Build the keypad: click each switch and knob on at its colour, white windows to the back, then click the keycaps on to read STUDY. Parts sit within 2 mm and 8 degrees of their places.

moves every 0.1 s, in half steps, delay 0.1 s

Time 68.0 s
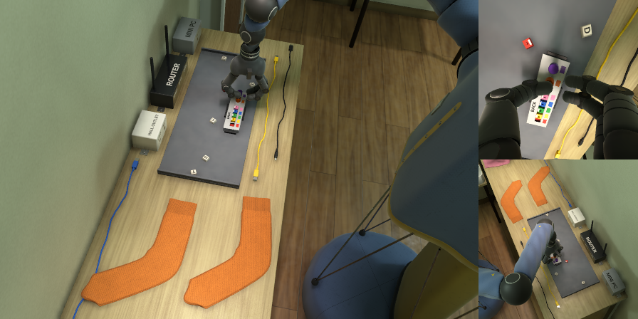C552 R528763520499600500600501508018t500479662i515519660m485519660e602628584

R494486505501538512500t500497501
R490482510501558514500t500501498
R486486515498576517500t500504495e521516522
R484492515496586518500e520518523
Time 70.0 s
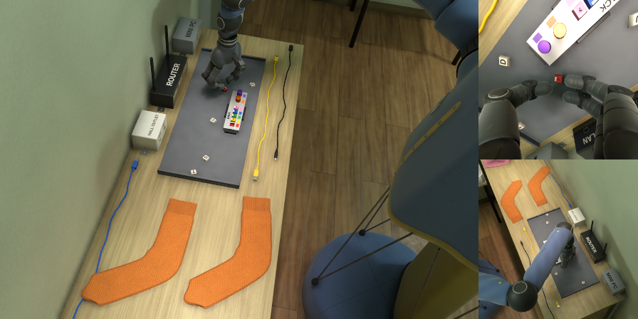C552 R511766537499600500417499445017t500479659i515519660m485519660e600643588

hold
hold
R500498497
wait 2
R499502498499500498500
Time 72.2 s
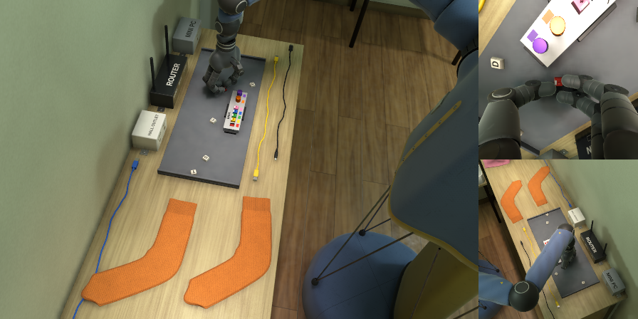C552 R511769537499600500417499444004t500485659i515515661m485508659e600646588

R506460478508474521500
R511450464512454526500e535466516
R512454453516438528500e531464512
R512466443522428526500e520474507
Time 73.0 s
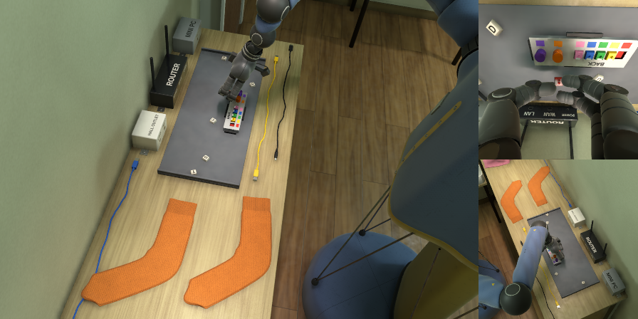C552 R514758519464593508486503401003t500485658i515515661m485508659e607634590

R512496439529426496500e468478467
R510500440528426487500e461480462
R508502441524426479500e458482457
R507502442521426474500e456480451
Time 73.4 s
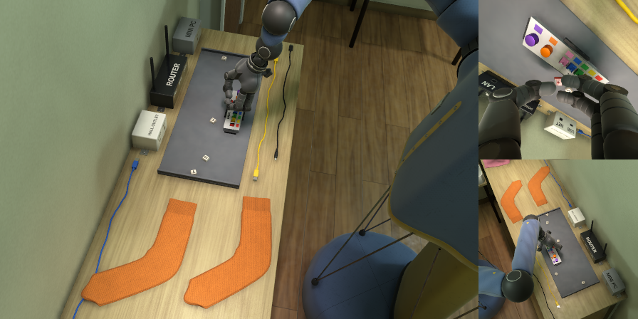C552 R516758505466594507548524416003t500485660i515514661m485508659e597627580

R508504441517424470500e454478445
R508506444513424468500e452484443
R506508451506434465500e454494449
R503510460502448469500e459502456
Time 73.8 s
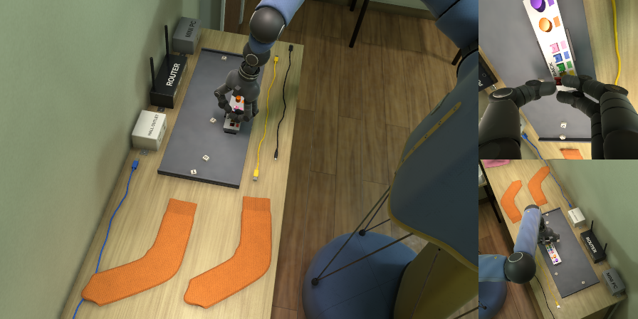C552 R518760495483599504586517452003t500485660i515514661m485508659e589623570

R501514474498466474500e468510467
R502514486497482482500
R501510494497494490500
R500506497
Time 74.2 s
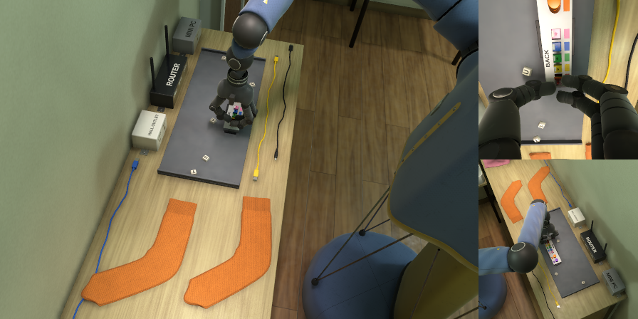C552 R519763490500600500596500473003t500485660i515514661m485508659e581625562

R500500497500500500500
hold
hold
R502498499
hold
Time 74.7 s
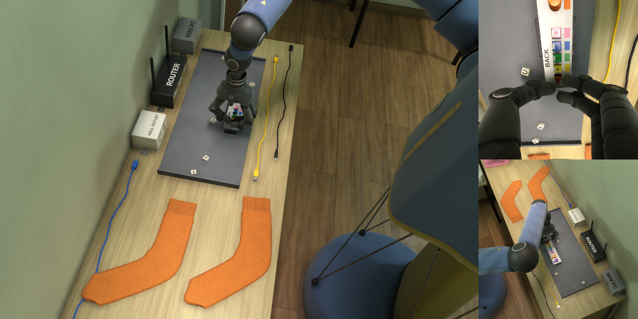C552 R519764490500600500596500473003t500485660i515514661m485508659e581625562

hold
R500498497
hold
R500498497500498500500
R503502498501488502500
R503504498501482502500
R502506499500486500500
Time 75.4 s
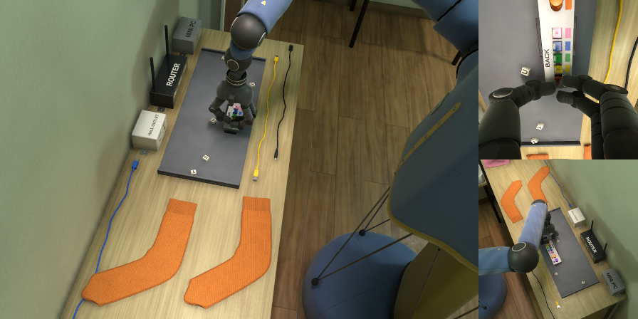C552 R519764490500600500598500479003t500485660i515514661m485508659e581625562

R502508499
R502508499
R500506497
R500504497
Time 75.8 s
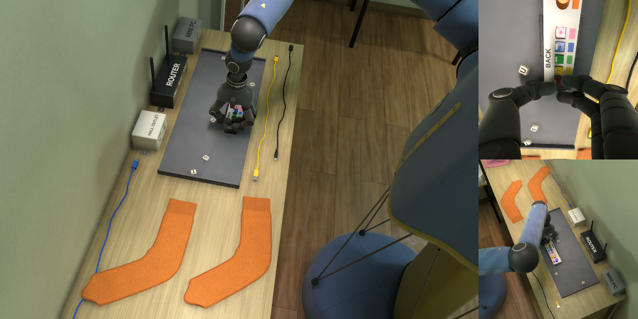C552 R519766490500600500598500483003t500485660i515514661m485508659e581626562

R502504496
R502502499t500504498
hold
Rt500504497
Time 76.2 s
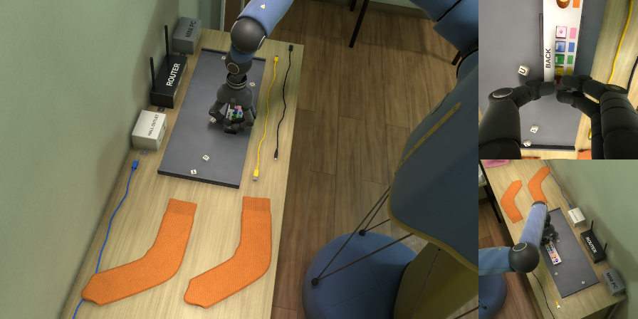C552 R519767490500600500598500483004t500485660i515514661m485508659e581626562

hold
Rt500506497i500493497m500498499
R500502497t500510495i500490495m500495497
R500506497t500514491i500486492m500492495
R500510497t500515491i500485492m500492496
R500516497m500495498
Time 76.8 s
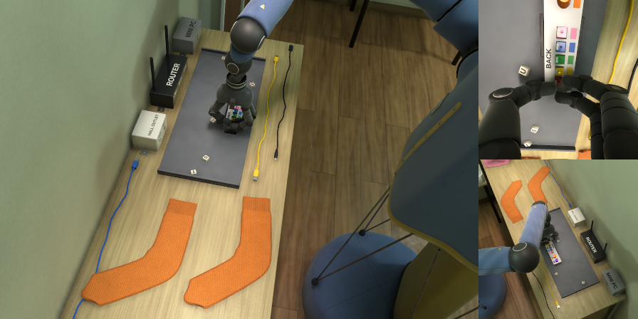C552 R519767490500600500598500483001t500486659i515515661m485503657e580627562

R502522499t500513493i500483491m500498499
R503524498
R503522498t500514492i500483493
hold
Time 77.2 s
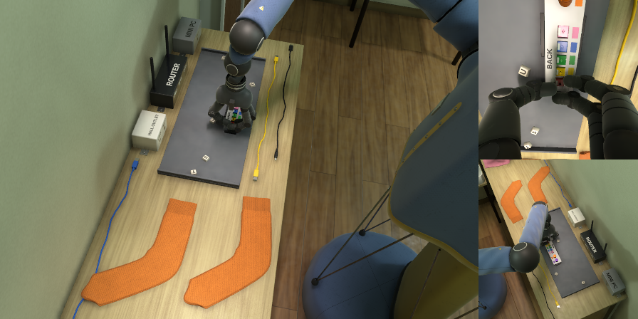C552 R518768490500600500598500482000t500487657i515517660m485500655e580628561

hold
R506514498t500507497i500490497m500499500
R508506497t500500501i500499500m500499500
R508500497t500498500i500501500m500502500
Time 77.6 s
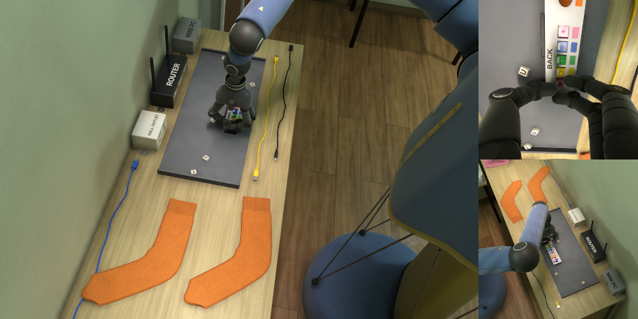C552 R518768490500600501598500482000t500487657i515517660m485500655e579628561

R506494498t500497500i500503500m500503500e504492502
R505492496t500496499i500505500m500505500e502492499
Rt500497500m500505501e501504504
Ri500499500m500511503
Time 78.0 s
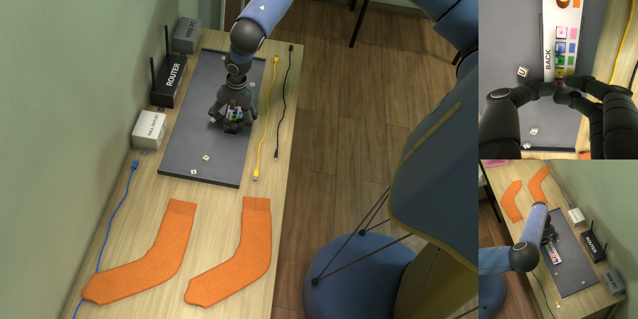C552 R519767490500600500598500483007t500483657i515520660m485504655e580626561

Ri500496500m500511504
Rt500498501i500498500m500511503
R500492497500500503500m500507502
R499484496499500506500
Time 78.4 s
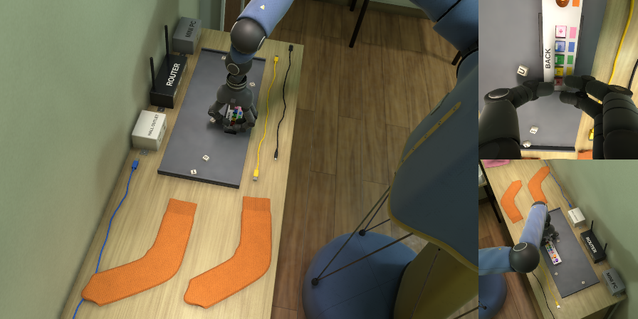C552 R519767490500600500598500483013t500481658i515518660m485516659e581626562

R492470483501496512500
R481462464502492519500
R466468438502486519500e486482471
R452482416502480519500e466490448
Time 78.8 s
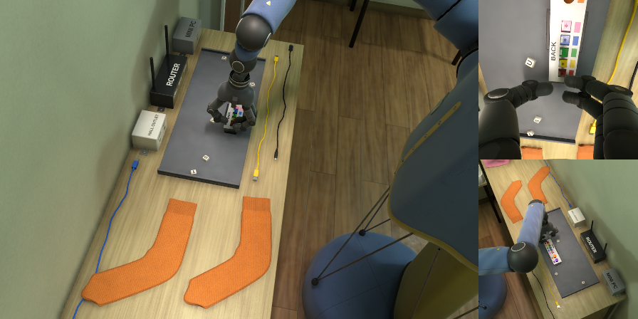C552 R516762486491600500599509486016t500480658i515519660m485518659e582623562

R439490403502478513500e450500430
R436494398503476508500e444506415
R436500398504476499500e439510403
R437502400504476492500e439516393
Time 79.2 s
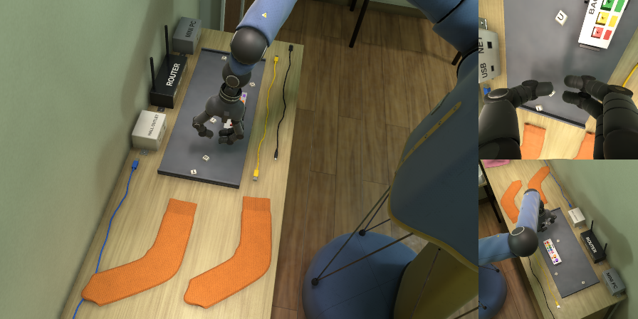C552 R504759467482598499598518502016t500480658i515519660m485518660e572621546

R443506410504480485500e445522396
R454514429503484480500e452530406
R472518456500490483500e464528429
R486522478500494487500e476526455
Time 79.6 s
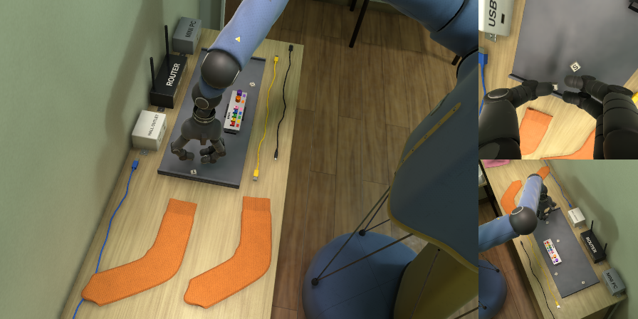C552 R491762447495600500598505518016t500480658i515519660m485518660e558626520

R495516494501498494500
R500508497
R502502499500500500500
hold
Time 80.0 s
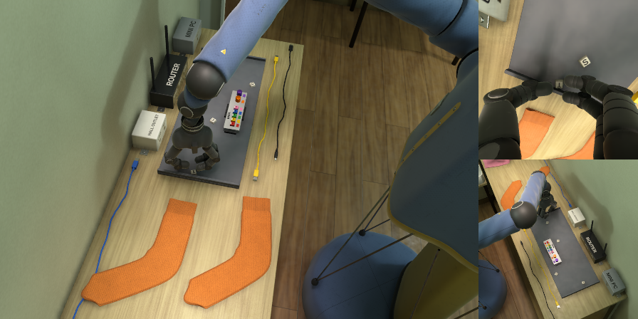C552 R490766445500600500598500520016t500480658i515519660m485518660e556629517

hold
hold
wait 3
R503498500
hold
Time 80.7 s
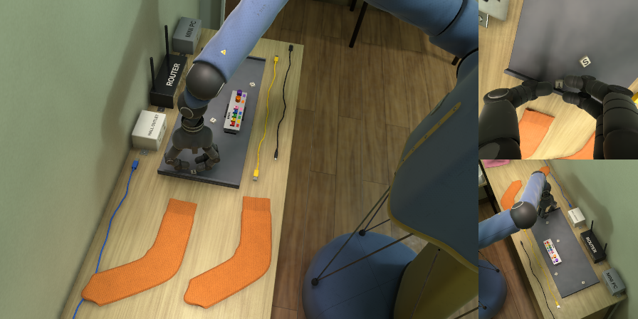C552 R490766445500600500598500520016t500480658i515519660m485518660e556629517

hold
hold
R502504499
R504510499
R504516499
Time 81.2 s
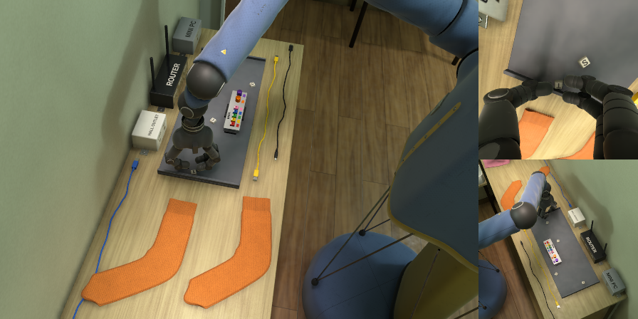C552 R490766446500600500598500520016t500480658i515519660m485518660e557629517

R504518499t500505501i500496500m500497501
R502514499t500506501i500495500m500496501
R502510499t500505500i500495500m500495500
Rt500504500i500495500m500495500
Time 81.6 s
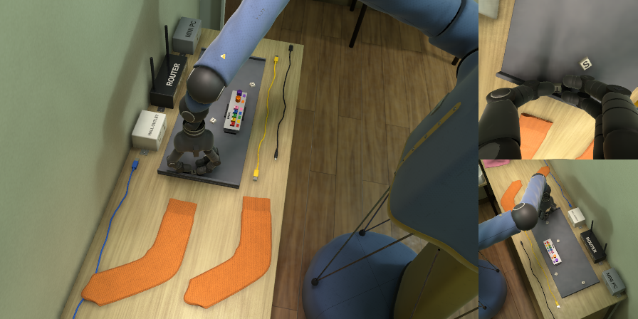C552 R491770446500600500598500520009t500484659i515516660m485516660e556631517

Ri500495500m500499500
Rt500502501i500495500
Rt500502501i500495500
Rt500503501
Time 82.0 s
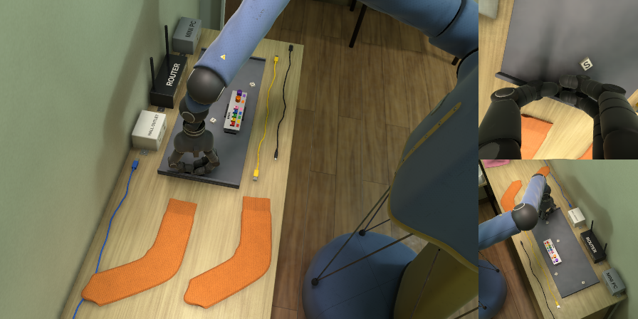C552 R491770446500600500598500520000t500489658i515509660m485514661e556632518

Rt500498500i500500499m500499499
Rt500499500i500499499m500497499
Rm500496498
Rt500501500i500498499
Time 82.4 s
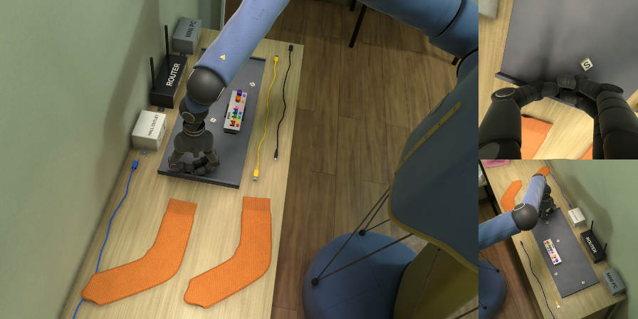C552 R491770446500600500598500520000t500490657i515507660m485514660e556632518

Rt500497501i500503500m500500499
Rt500491502i500511501m500505500
Rt500486503i500516501m500509500
Rt500486503m500509500
Rt500488503i500508500m500506500
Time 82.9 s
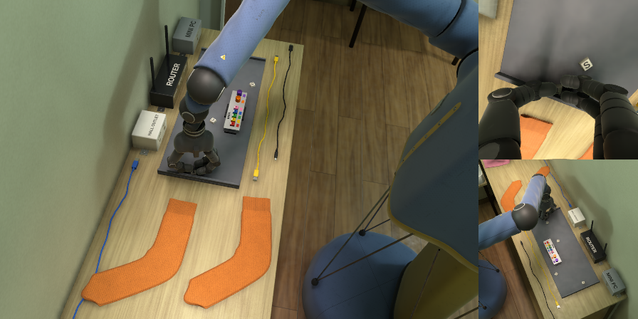C552 R491770446500600500598500520010t500484657i515516660m485518660e556632518

Rt500495500
Rt500499500
hold
Rt500501500
R502500499500498500500
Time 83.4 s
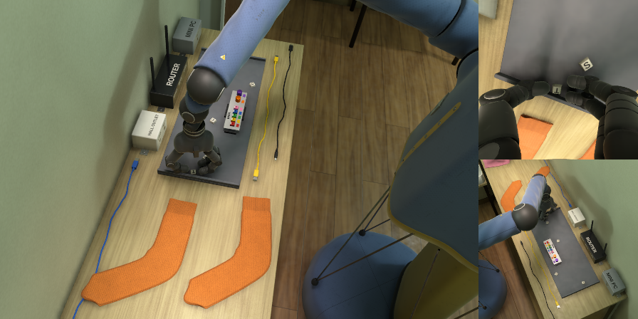C552 R491771446500600500598500520027t500474659i515524660m485523660e556632518

hold
hold
R500494497
R500486497
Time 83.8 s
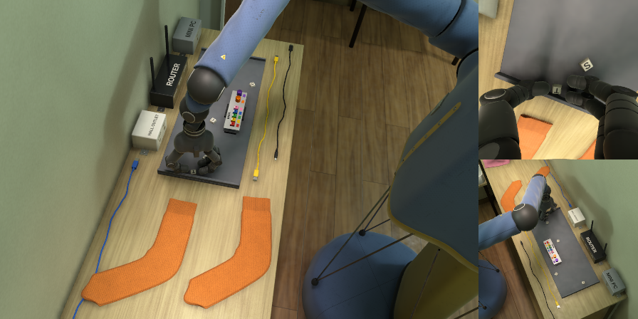C552 R491771446500600500598500521026t500475659i515524660m485523660e556632518

R499472496
R498462497
R498470497
R499482498
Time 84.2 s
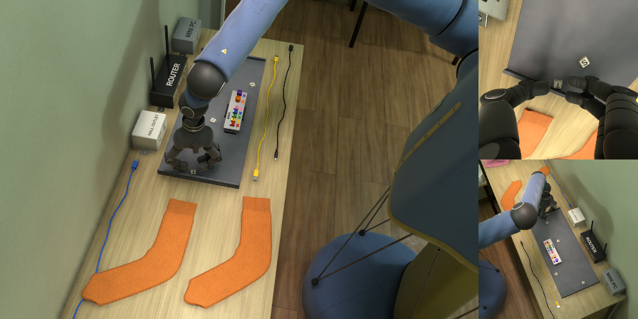C552 R490765446500600500598500521026t500475659i515524660m485523660e557629518

hold
hold
R500498497
hold
hold
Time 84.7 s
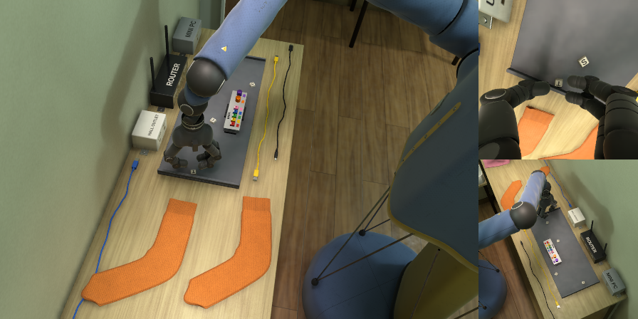C552 R490764445500600500598500521026t500475659i515524660m485523660e557628518

hold
R502498499500504500500t500501500i500499500
R502498499500508500500t500503499i500498499m500498499
R502500499500514500500t500501500i500499500m500499500
R502502499500518500500t500502499i500498499m500498499
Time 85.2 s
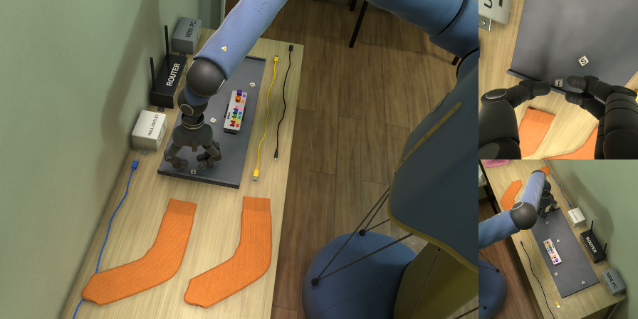C552 R490764446500600500599500517023t500477658i515523660m485523660e557628518

R502504499500514500500t500502499m500498499
R502506499500508500500t500499500i500500501m500500501
R502506499t500501500i500499500m500499500
R502504499t500501501i500498501m500498501
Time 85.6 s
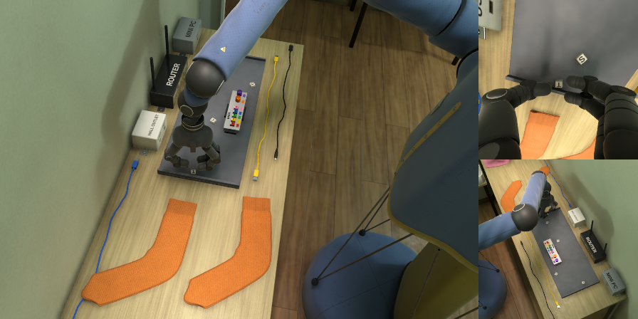C552 R490765446500600500600500507022t500477658i515522660m485522660e557630519

Rt500501500i500499500m500499500
Rt500501500i500499500m500499500
Rt500501500i500499500m500499500
Rt500499500i500499500m500500501
Rt500500501m500499500
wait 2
R503504498
R503510498501498502500
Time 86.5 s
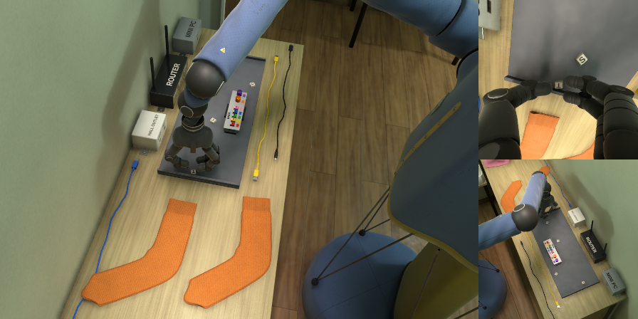C552 R490766446500600500600500508018t500479659i515520660m485520660e556631519

R503516498
R503518498500498500500t500504500i500496500m500496500
R502516499t500505499i500495500m500495500
R502510499i500495500m500495500
